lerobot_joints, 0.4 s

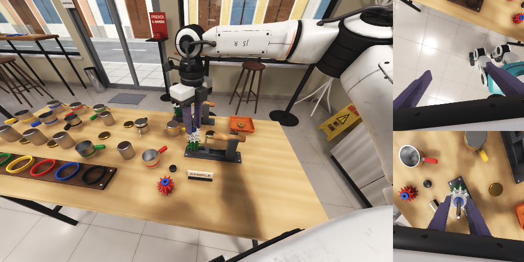R joints 113 28 -105 88 -70 87 29, 492 -131 999, 0 0 -100, 47 -88 0, 36. L joints 21 141 12 102 -32 107 -163, 255 360 1240, 0 0 -100, 0 -100 0, 128. Torso joints 334. Base. Head -19 42. Camera 149 -27 1309, 70 -24 -67, -32 -95 0
{"right_j1.pos": 113.0, "right_j2.pos": 28.4, "right_j3.pos": -104.8, "right_j4.pos": 88.1, "right_j5.pos": -69.7, "right_j6.pos": 87.5, "right_j7.pos": 28.7, "right_grip.pos": 28, "left_j1.pos": 20.6, "left_j2.pos": 140.9, "left_j3.pos": 11.6, "left_j4.pos": 102.2, "left_j5.pos": -32.2, "left_j6.pos": 107.4, "left_j7.pos": -162.6, "left_grip.pos": 100, "t1.pos": 334.1, "forward.pos": 0.0, "left.pos": 0.0, "turn_left.pos": 0.0, "pan.pos": -18.8, "tilt.pos": 42.4}

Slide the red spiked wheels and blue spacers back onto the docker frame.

{"right_j1.pos": 117.9, "right_j2.pos": 27.1, "right_j3.pos": -103.5, "right_j4.pos": 84.2, "right_j5.pos": -65.5, "right_j6.pos": 92.5, "right_j7.pos": 26.7, "right_grip.pos": 28, "left_j1.pos": 20.5, "left_j2.pos": 141.0, "left_j3.pos": 11.7, "left_j4.pos": 101.9, "left_j5.pos": -32.1, "left_j6.pos": 107.6, "left_j7.pos": -162.7, "left_grip.pos": 100, "t1.pos": 332.7, "forward.pos": 0.0, "left.pos": 0.0, "turn_left.pos": 0.0, "pan.pos": -18.7, "tilt.pos": 42.4}
